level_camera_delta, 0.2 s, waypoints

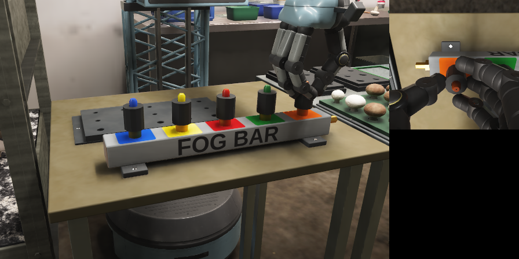R 209 185 653, 0 100 0, -96 0 -28, 26, tips 0 -23 175, 30 10 174, 0 26 179, -30 9 174. Camera 293, 0 39 92, 100 0 0

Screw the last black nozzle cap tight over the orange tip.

R496502500500596500486t500521491i500500500m500479494r500500500
